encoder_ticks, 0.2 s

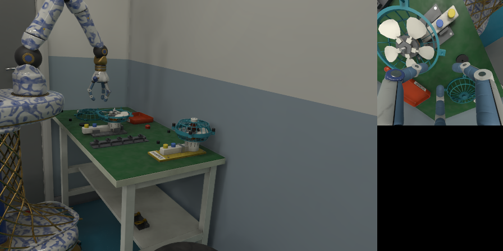R joints 29 21 15 129 -11 31 -98, 394 -91 173, 0 -1 -100, -7 100 -1, 56, tips 0 -36 146, 31 18 146, -31 18 147. Torso joints 570. Base. Camera -667 -1376 509, 81 53 -27, 57 -82 9
2374,2281,2224,3520,1918,2402,928,56,0,-36,146,31,18,146,-31,18,147,570,0,0,2048

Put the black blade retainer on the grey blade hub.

2283,2272,2213,3570,1932,2360,1088,66,0,-40,146,35,20,146,-36,21,146,570,0,0,2048
